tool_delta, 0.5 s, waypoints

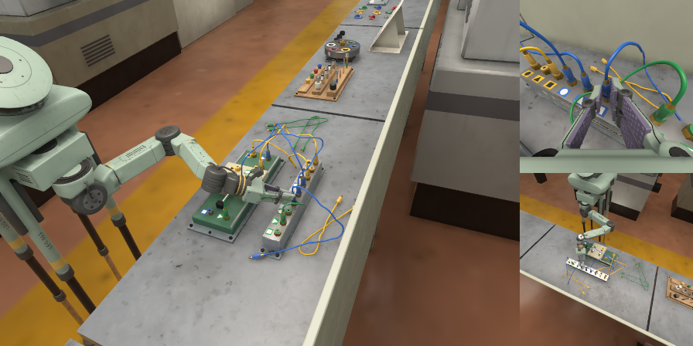R 16 791 844, 90 43 6, 5 4 -100, 13. Base. Camera 893, -6 63 77, 100 9 0

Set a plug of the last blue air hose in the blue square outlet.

R501500497501501500510 B500500500
